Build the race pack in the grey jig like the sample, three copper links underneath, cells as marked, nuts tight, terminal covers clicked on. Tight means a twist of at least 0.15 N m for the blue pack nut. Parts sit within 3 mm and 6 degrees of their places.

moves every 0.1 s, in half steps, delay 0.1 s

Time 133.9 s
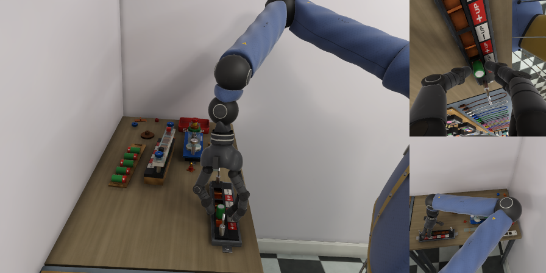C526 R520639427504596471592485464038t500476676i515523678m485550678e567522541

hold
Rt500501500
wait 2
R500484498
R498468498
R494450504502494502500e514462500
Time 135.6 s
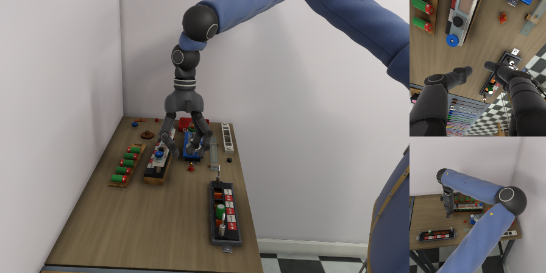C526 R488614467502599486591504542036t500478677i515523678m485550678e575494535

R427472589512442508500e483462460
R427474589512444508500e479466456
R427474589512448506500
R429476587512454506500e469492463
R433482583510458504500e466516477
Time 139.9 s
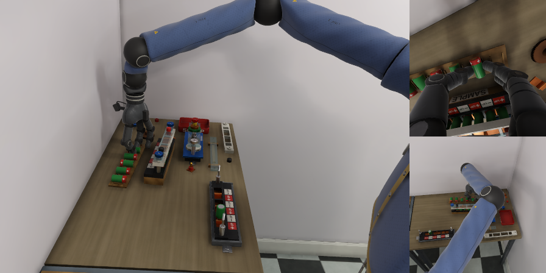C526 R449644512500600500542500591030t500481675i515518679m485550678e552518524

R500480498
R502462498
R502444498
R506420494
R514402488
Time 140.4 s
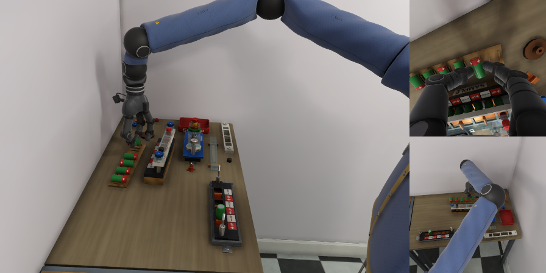C526 R450632511500600500542500591030t500481675i515518679m485550678e555511524

R528402480500506498500
R540416473500514498500
R557434465500524500500
R571448457500534500500
R585464447498546498500e547486539
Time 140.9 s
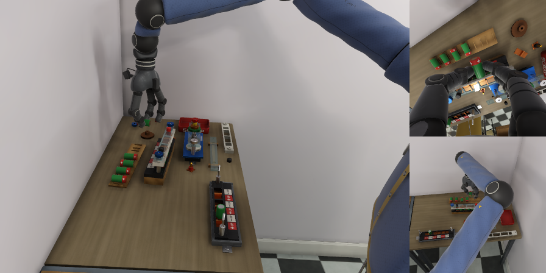C526 R463612504499600500558500582030t500481675i515518679m485550678e567498530

R595478440498556498500e547494541
R601486438500562498500
R603488438500564498500
R603490436498566498500
R603492436498566498500e538504531
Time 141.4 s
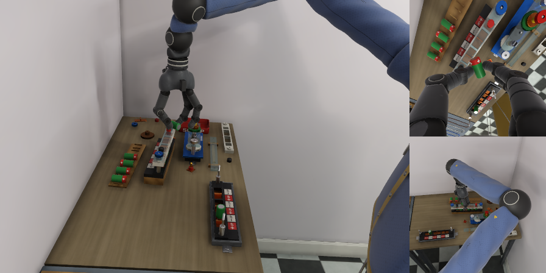C526 R490607487499600500593501536030t500481675i515518679m485550678e581498542

R599496438498564498500e536476513
R595498438498562498500e532474507
R589510443498554496500e524474500
R579528451498548496500e514488502
R561548461498540498500e500518510
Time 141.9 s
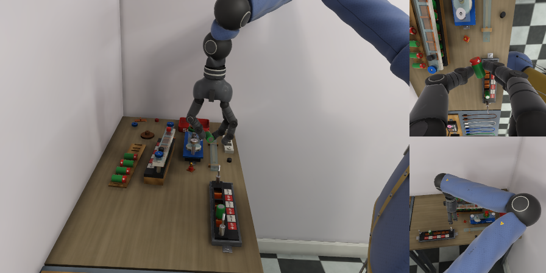C526 R515610472499600500598501482030t500481675i515518679m485550678e589491544

R542564473498532498500e488540514
R522560484498524498500
R508544492500514500500
R504530498500506500500
R504520502
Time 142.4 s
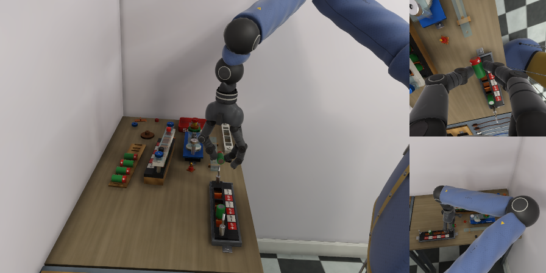C526 R521624469500600500593500463030t500481675i515518679m485550678e586499546

R502516504
R500516504
R500516500
R500516496
R500514492
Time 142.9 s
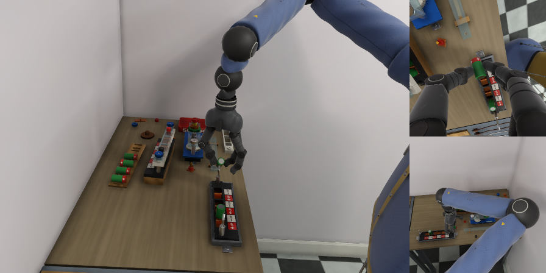C526 R521629470500600499593500463030t500481675i515518679m485550678e585503547

R500510490
hold
hold
R502484500
R502466502
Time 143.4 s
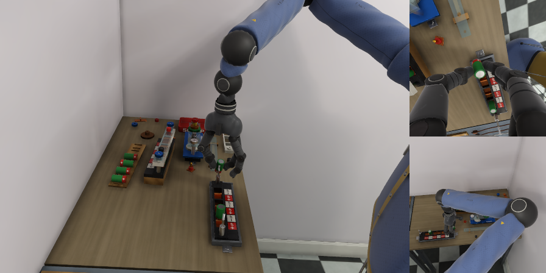C526 R521630469500600499593500463030t500481675i515518679m485550678e584503547

R500440500e524464500
R500416494498500498500e530452496
R500412486492502498500e536462503
R500424478486502496500e534480511
R501452466484500494500
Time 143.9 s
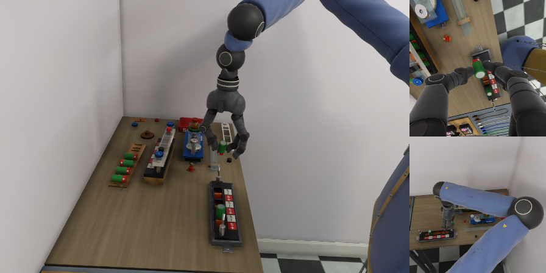C526 R521610467501600494593497463030t500481675i515518679m485550678e592493547

R499482452482500494500
R499516436478500494500
R499542426476502494500
R501564420480502496500e462568507
R503574422486500498500e452568497
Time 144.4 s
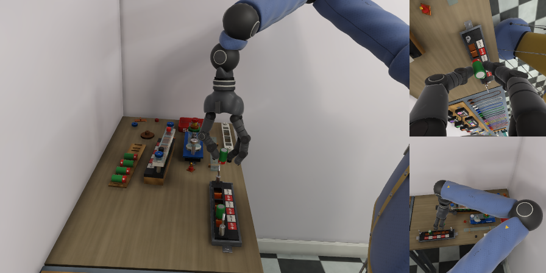C526 R521616450506597475592485464030t500481675i515518679m485550678e586504549

R503572442e458576503
R503564468
R504550486
R502536494
R502520498
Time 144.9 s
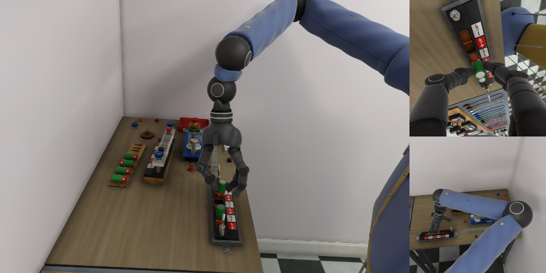C526 R521632441507596473592483465030t500481675i515518679m485550678e577518548

hold
hold
hold
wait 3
R500500498498500500500
R498504498496500500500
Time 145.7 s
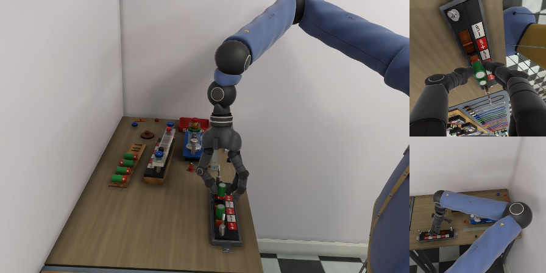C526 R521634442507596472592483465030t500481675i515518679m485550678e578519549

R498506500492500498500
R498506500490500498500
R496508500492500500500
R496508498
R500508498
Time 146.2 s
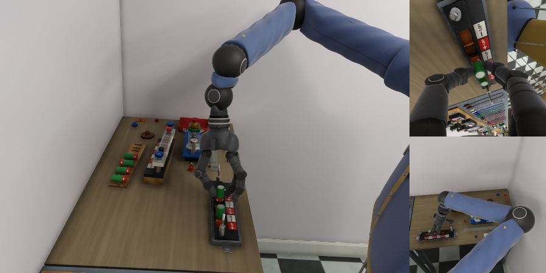C526 R520636442508594466592480466030t500481675i515518679m485550678e580524552

R502508498
R502508498
R500508498
R500506498
R500506498
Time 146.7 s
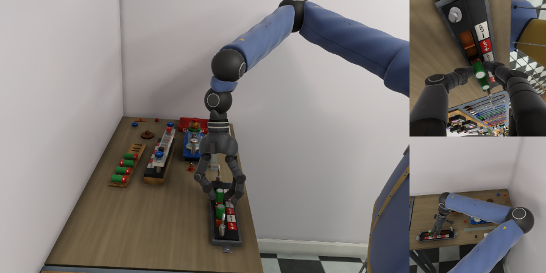C526 R520639442507594466592480466030t500481675i515518679m485550678e579526552

R502504498
R502502496
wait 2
R500496498
hold
Rt500496502i500502500
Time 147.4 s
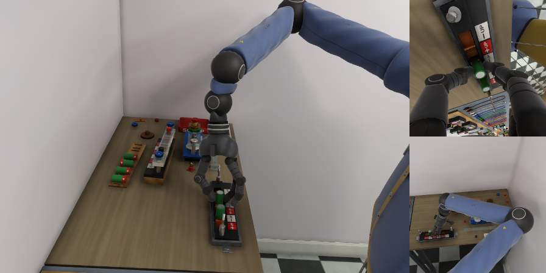C526 R520640442507594466592480466030t500481675i515518679m485550678e579527552

Rt500493503i500504500
Rt500491503i500506500
R500498498t500495502i500503500
Rt500501499i500501500
Rt500504498
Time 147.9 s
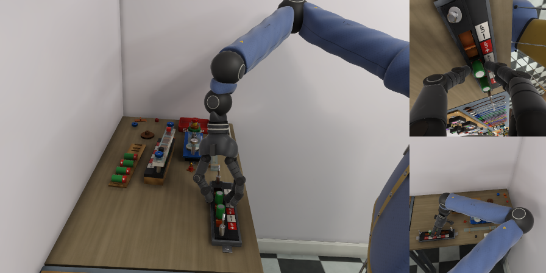C526 R520640442507594466592480466041t500473678i515523679m485550678e579527552

Rt500504498
Rt500503499
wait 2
R502484498
R500468498
R496446502502494502500i500500499e508462494
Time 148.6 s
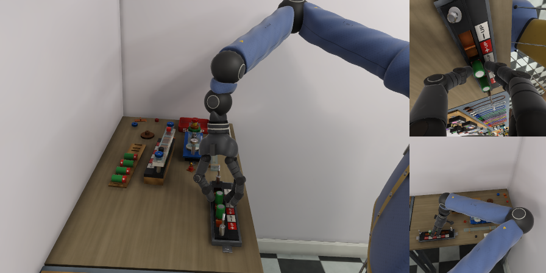C526 R520638442507594466592480466036t500478676i515523679m485550678e580525552

R490428506502488504500e512446492
R470424522502480506500e512444490
R449434539504472510500e506446486
R431446555506466512500e496448478
R417456567508460514500e488452472
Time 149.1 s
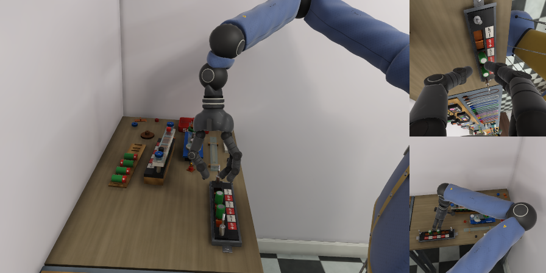C526 R511620449507595469598488483036t500478676i515523678m485550678e582509548

R411466571510454516500e481452464
R409470573510450516500e475452458
R409472573512448514500e471454454
R409474575512448514500e467456447
R409474575512448514500
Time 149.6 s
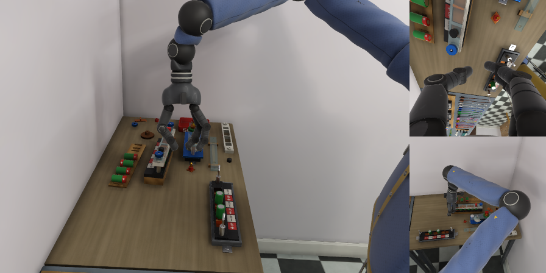C526 R487612470506598480596500528036t500478676i515523678m485550678e575496536

R411474575514448514500
R413480571514450512500
R419490565512452508500
R429508557510458508500
R439528547510466506500e455522465
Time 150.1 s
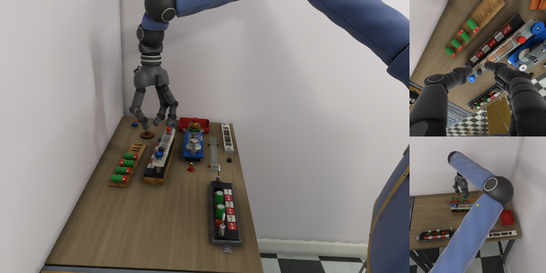C526 R463607491503600491572504570036t500478676i515523678m485550678e564490521

R453552537510468506500e454546481
R468574525510470506500e460558493
R484586514508472504500e468570507
R494582504508476502500e474566510
R500562498506484502500
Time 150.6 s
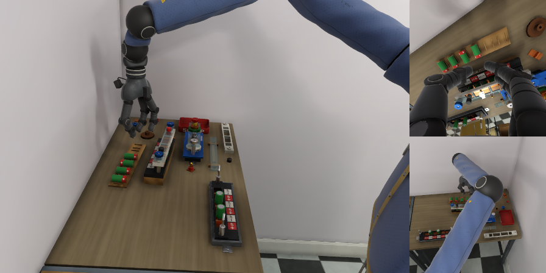C526 R453622499501600497551502586036t500478676i515523678m485550678e556500519

R500536494504490502500
R502516496
hold
hold
hold
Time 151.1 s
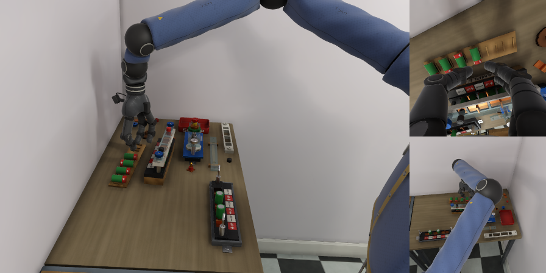C526 R453632499500600501543499590036t500478676i515523678m485550678e554506520

hold
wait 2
R492502498
R482510500
R482522500
R488532500498500502500
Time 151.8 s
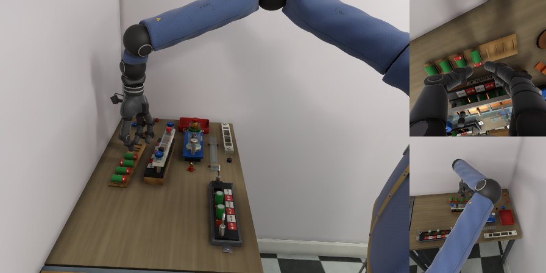C526 R450634500500600500543499590036t500478676i515523678m485550678e551509518

R496538498
R500536500
R500528498
R500516496e492530504
R502506496
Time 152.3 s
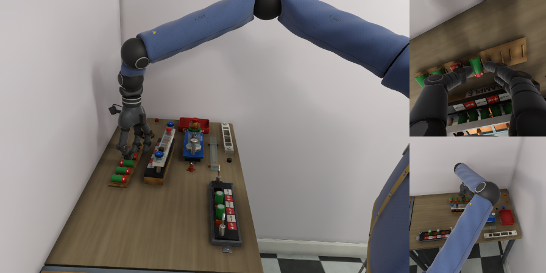C526 R449644500500600499543501590036t500478676i515523678m485550678e550515520

hold
Rt500499501
hold
Rt500503501i500494500
Rt500506501
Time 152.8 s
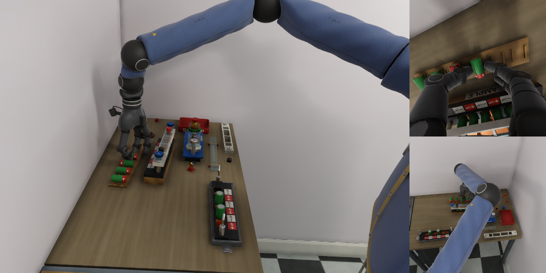C526 R449644500499600499543501590035t500479677i515523678m485550678e550516520

Rt500507500
Rt500509499i500494500
Rt500508498
Rt500507496i500493499
Rt500504496i500491498
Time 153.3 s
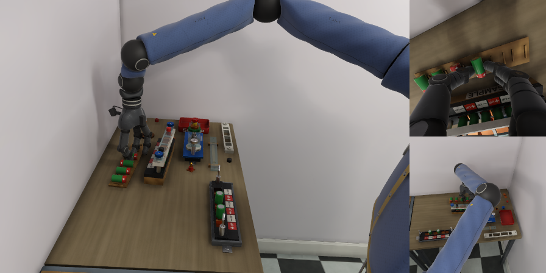C526 R449644500499600499543501590030t500483678i515521680m485550678e550516520

Rt500501497i500489496
Rt500500497i500489496
Rt500500498i500489496
hold
hold
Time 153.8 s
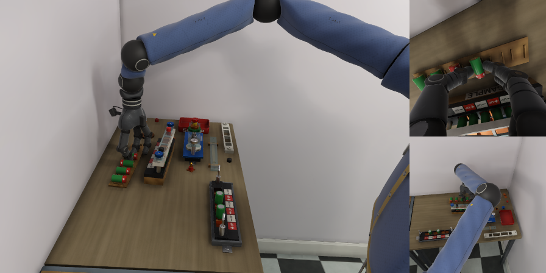C526 R449644500500600500543501590032t500480675i515518678m485550678e550516520

hold
hold
hold
hold
R500490498
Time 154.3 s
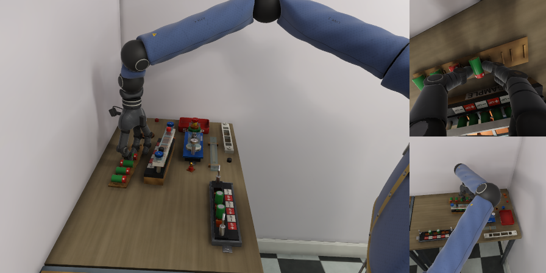C526 R449645500500600500543501590032t500479675i515517678m485550678e550516520

R500480498500502500500
R500464498500506500500
R502448498502510500500
R502422498502518500500
R502400498500528498500
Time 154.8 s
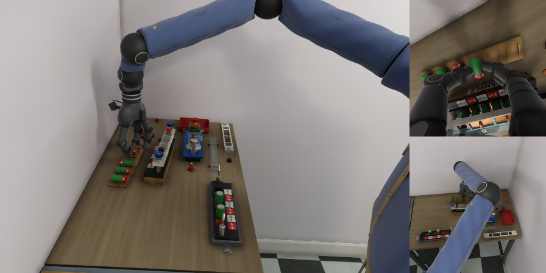C526 R449636500499600500548500588032t500479675i515517678m485550678e552510520

R508392494500534498500
R518396490500536500500
R534410483500538500500
R552428475500538498500e534464517
R569450469500538498500e542454517
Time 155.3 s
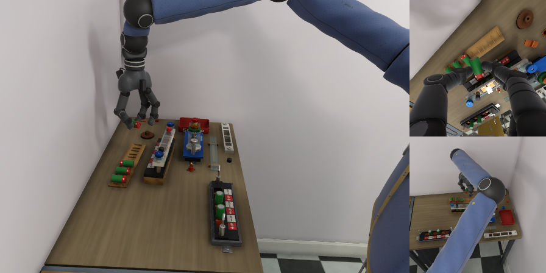C526 R455609497499600500575501566032t500479675i515517678m485550678e561497523

R583470461500542498500e548464529
R597490456500546498500e551488545
R605504452500550498500e551484539
R611512450498552498500e551486537
R613510448498552498500e547502543
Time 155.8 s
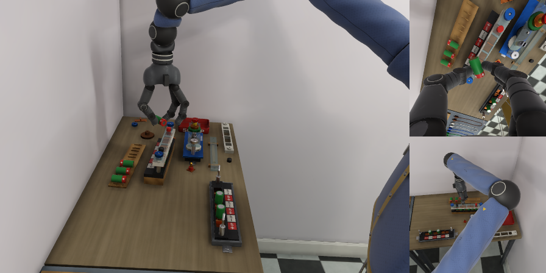C526 R477605488499600500594501533032t500479675i515517678m485550678e574490531

R613514448498552498500e543516545
R611516450500550498500e537518541
R607524452500546498500e531522537
R601532454498540496500e523528532
R583548461498534496500e510536526
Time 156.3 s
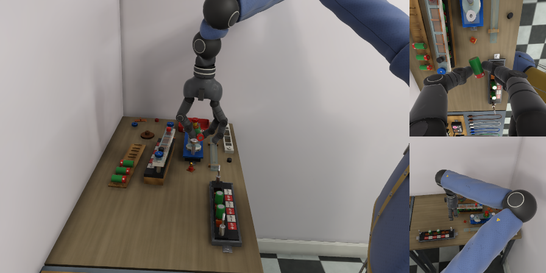C526 R509610473499600500598501482032t500479675i515517678m485550678e587493543

R560556471498526498500e498540520
R534554483498518498500
R514544492500510498500
R504530498500504498500
R502518500
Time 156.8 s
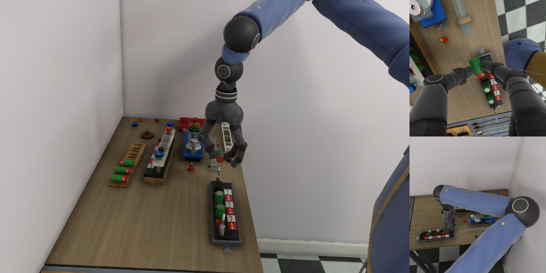C526 R521624469500600500593500463032t500479675i515517678m485550678e585501546

R502514504
R502516504
R502518500
R500516496
R500512494
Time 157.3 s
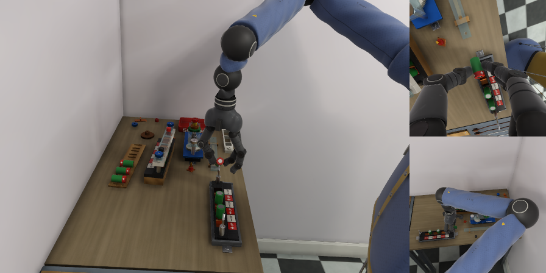C526 R521629470501600499593499463032t500479675i515516678m485550678e584504547

R500508492
hold
R502496496
R502484500
R500470502e516482504
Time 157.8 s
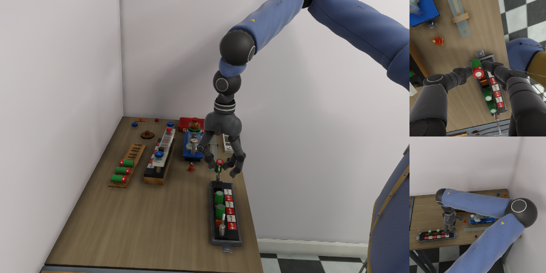C526 R521630469501600499593499463032t500478675i515516678m485550678e584505547

R500442500e522464498
R500420492e526454496
R500414482498500500500e524456492
R500420470496500498500e518462492
R501436458494500498500e506474490
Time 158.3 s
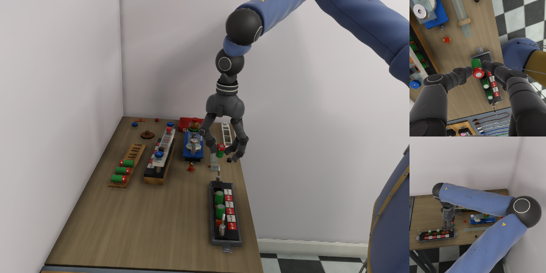C526 R521614468500600499593499463032t500478675i515516678m485550678e589495546

R499452444490502498500e498488492
R501470432486502496500e488502492
R501486424484500496500
R501502410482500496500
R502514398480500494500
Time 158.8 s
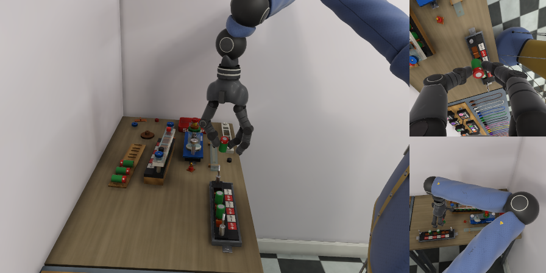C526 R521603450503599487593492463032t500478675i515516678m485550678e584493542

R502526398480500494500e452548491
R502536404482500496500e452558493
R501546418488500498500e448572495
R501556436492502500500
R501564454
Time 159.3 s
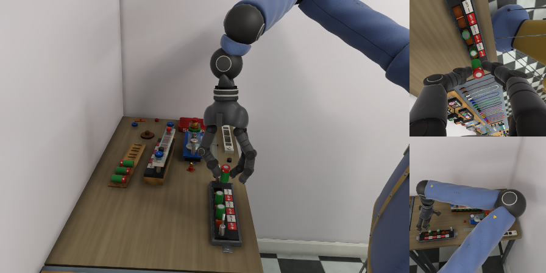C526 R521613425507596474592483465032t500478675i515516678m485550678e569508537

R502568470
R502556484
R502536494
R502514498
R502502498
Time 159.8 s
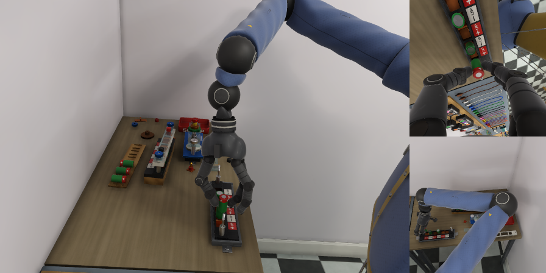C526 R521628419507596472592483464032t500478675i515516678m485550678e563517536

hold
hold
hold
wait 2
R500500498496500500500
R500504500492498502500
